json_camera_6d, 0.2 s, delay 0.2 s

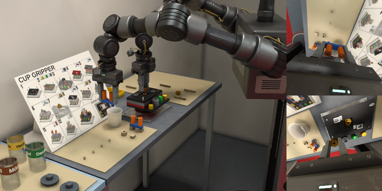R 2 -35 1642, 0 92 38, 57 -32 76, 25. L -133 15 1486, 0 92 38, -85 -20 48, 55. Base. Camera 728, 0 -92 -38
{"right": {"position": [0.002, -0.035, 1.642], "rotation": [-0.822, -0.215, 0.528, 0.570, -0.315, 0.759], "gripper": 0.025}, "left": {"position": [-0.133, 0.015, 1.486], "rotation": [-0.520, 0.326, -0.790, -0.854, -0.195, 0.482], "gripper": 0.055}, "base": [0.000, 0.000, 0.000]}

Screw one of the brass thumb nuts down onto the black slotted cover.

{"right": {"position": [0.000, -0.012, 1.644], "rotation": [-0.872, -0.184, 0.453, 0.489, -0.335, 0.806], "gripper": 0.014}, "left": {"position": [-0.133, 0.014, 1.486], "rotation": [-0.520, 0.325, -0.790, -0.854, -0.196, 0.481], "gripper": 0.049}, "base": [0.000, 0.000, 0.000]}
